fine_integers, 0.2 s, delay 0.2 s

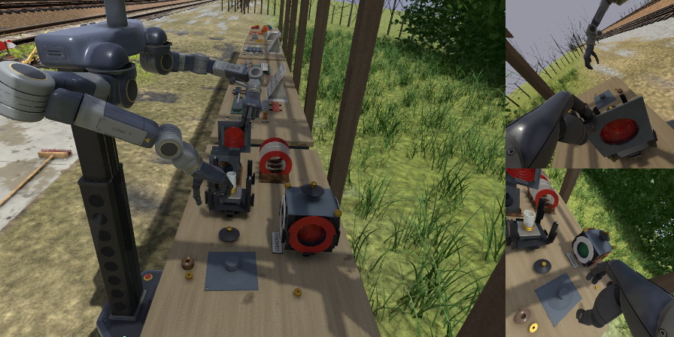R 365 -318 301, 0 -1 -100, 87 50 0, 58, tips 15 10 124, 24 83 125, 6 83 125, -10 40 66, -21 39 59. L 438 190 340, -16 -30 -94, -8 96 -29, 0, tips 16 -43 122, 24 -53 126, 6 -64 126, -10 -43 56, -22 -41 51. Base. Camera 480 -1100 841, 0 87 -48, 100 2 5
36463,-31755,30074,15761,27146,-112,5775,1469,1027,12424,2404,8297,12543,619,8306,12510,-1001,4042,6583,-2127,3888,5932,43831,19026,33963,766,-29369,4399,26,1559,-4340,12247,2387,-5328,12587,618,-6404,12640,-1025,-4261,5556,-2182,-4147,5081,0,0,0

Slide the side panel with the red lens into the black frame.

36435,-31750,30106,15759,27143,-115,5721,1474,1035,12426,2402,8314,12544,616,8312,12507,-1002,4016,6549,-2096,3887,5945,43836,15843,34896,812,-29214,4774,0,2259,-8840,8847,1493,-2034,10489,418,-3004,10240,-1064,-4214,5603,-2137,-4145,5083,1,4,0
